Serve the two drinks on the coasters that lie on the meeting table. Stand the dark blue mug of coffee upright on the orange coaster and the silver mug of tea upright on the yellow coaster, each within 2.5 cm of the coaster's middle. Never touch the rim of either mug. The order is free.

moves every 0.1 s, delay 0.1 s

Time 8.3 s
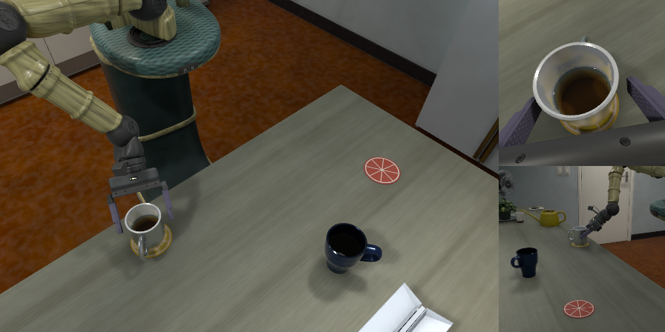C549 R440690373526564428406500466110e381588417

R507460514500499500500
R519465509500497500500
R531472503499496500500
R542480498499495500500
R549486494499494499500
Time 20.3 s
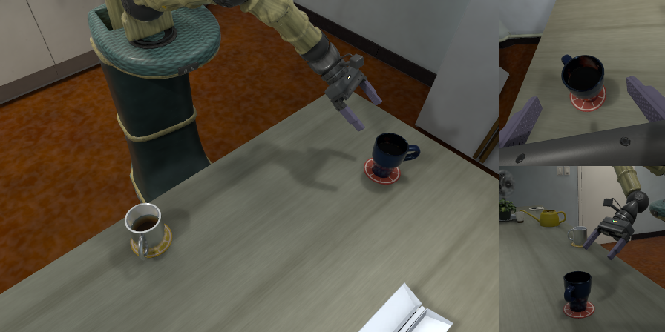C549 R580662440568560458448500415110e492573434

R500500502
hold
R500499500
R501500500
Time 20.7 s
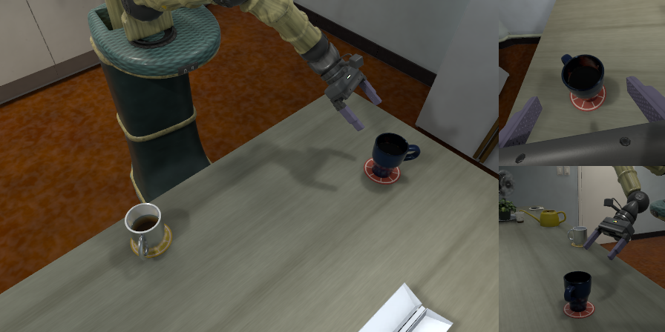C549 R579662440568560458448500415110e492573434

R501499501
hold
hold
hold
R499500500
hold
R499500499
hold
hold
hold
hold
R500500500
R500500498
Re501497502
hold
hold
R500500500
hold
hold
hold
R500499502
hold
R501500502
hold
hold
hold
hold
hold
hold
R499500499
hold
hold
hold
R500499500
R500500498
hold
hold
hold
R500500500
hold
hold
hold
R500499502
hold
hold
R500499501
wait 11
R499499500
R499500498
R499500498
hold
R500500499
R500500500
hold
hold
hold
hold
hold
R500499502
hold
R501500501
hold
R500499501
hold
hold
hold
hold
R499500499
hold
R499499501
hold
R500500499
R500500497
hold
hold
R500500500
hold
hold
hold
hold
R499499502
hold
hold
hold
hold
hold
R501500501
hold
hold
hold
hold
hold
R499499501
hold
R499500499
R499500497
hold
R500499499
hold
hold
hold
hold
hold
R500499503
hold
hold
hold
hold
hold
R500500501
hold
hold
R499499499
hold
hold
R500500500
R500499502
R500500501
R500500498
hold
R499499499
hold
R500500500
done
